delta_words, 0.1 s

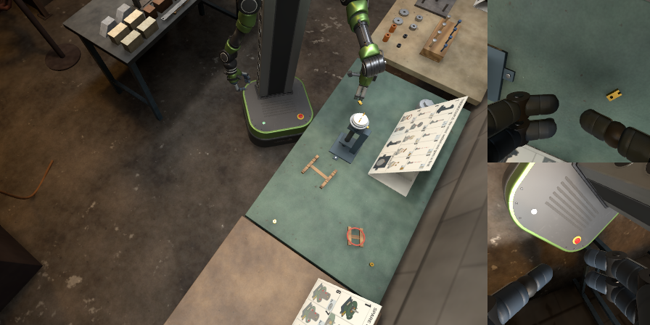R -17 1397 1114, 52 84 14, 42 -40 81, 29, tips 0 -24 145, 12 23 147, -12 23 146. L 531 1165 858, 0 99 -17, 34 16 93, 18, tips 0 18 129, 12 -17 131, -12 -17 131. Base. Camera 2042, -2 92 40, 100 2 0

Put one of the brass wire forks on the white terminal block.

R right 0 close 1i500500500m500500500 L right 27 down 38 away 22 tipaway 9 cw 24 tipright 2 close 1t500500500i500501500m500500500 B500500500
